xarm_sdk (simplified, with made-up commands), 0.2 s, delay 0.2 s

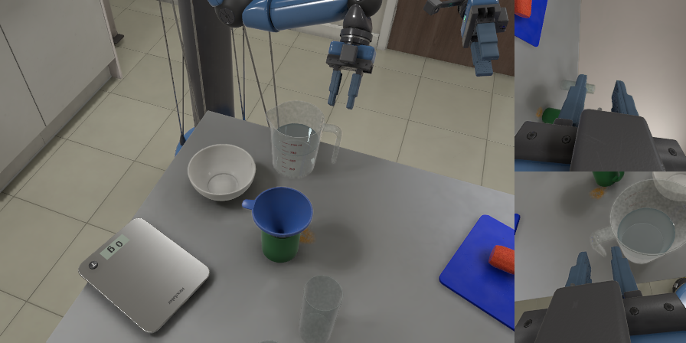R 601 -59 1070, 45 -56 -69, -83 -55 -9, 30. L 796 94 1231, 76 -60 -26, 9 -30 95, 36. Camera 1163 -662 1760, -54 37 -75, 56 83 0
right.set_servo_cartesian([600.9, -58.8, 1069.7, -172.4, -45.5, -61.9])
right.set_gripper_position(272)
left.set_servo_cartesian([795.8, 94.2, 1230.5, 105.3, -9.7, 49.0])
left.set_gripper_position(328)

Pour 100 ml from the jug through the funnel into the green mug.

right.set_servo_cartesian([607.8, -50.4, 1026.8, -186.3, -53.7, -45.1])
left.set_servo_cartesian([796.1, 93.8, 1230.4, 105.4, -9.7, 49.0])
